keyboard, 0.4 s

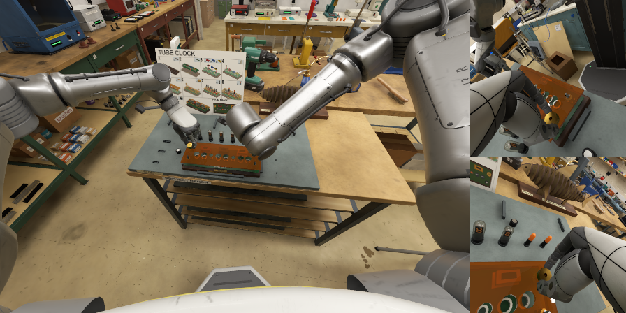R 86 468 424, 0 100 0, 68 0 74, 10, tips 16 32 134, 16 70 136, 7 48 73, -11 44 65. L -175 468 456, 1 100 0, -84 1 54, 10, tips 16 -32 134, 16 -68 135, 7 -48 67, -12 -47 60. Base. Head -4 50. Camera 554, 0 77 64, 100 0 0

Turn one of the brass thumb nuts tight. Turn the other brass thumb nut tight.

R> w1 q35 z3 thumb 0 -3 0 index 0 4 0 L> q36 j1 z2 thumb 0 7 1 index -1 -6 1
